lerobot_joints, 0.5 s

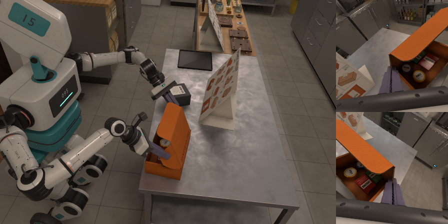R joints 93 40 -79 99 -115 65 24, 637 -106 163, 67 28 -69, 56 -80 21, 2. L joints 82 45 -66 104 -119 71 21, 628 159 163, 69 -25 -68, -50 -84 -21, 2. Torso joints 216. Base. Camera 785 -789 1023, -16 73 -67, 96 26 5
{"right_j1.pos": 92.6, "right_j2.pos": 39.6, "right_j3.pos": -78.8, "right_j4.pos": 99.1, "right_j5.pos": -114.9, "right_j6.pos": 65.2, "right_j7.pos": 23.9, "right_grip.pos": 2, "left_j1.pos": 82.5, "left_j2.pos": 45.4, "left_j3.pos": -65.8, "left_j4.pos": 103.8, "left_j5.pos": -118.8, "left_j6.pos": 71.3, "left_j7.pos": 20.8, "left_grip.pos": 2, "t1.pos": 216.2, "forward.pos": 0.0, "left.pos": 0.0, "turn_left.pos": 0.0}

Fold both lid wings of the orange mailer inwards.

{"right_j1.pos": 90.3, "right_j2.pos": 30.1, "right_j3.pos": -81.1, "right_j4.pos": 106.2, "right_j5.pos": -138.0, "right_j6.pos": 82.6, "right_j7.pos": 72.9, "right_grip.pos": 0, "left_j1.pos": 81.0, "left_j2.pos": 35.3, "left_j3.pos": -70.3, "left_j4.pos": 111.1, "left_j5.pos": -143.0, "left_j6.pos": 88.6, "left_j7.pos": 68.2, "left_grip.pos": 0, "t1.pos": 214.2, "forward.pos": 0.0, "left.pos": 0.0, "turn_left.pos": 0.0}
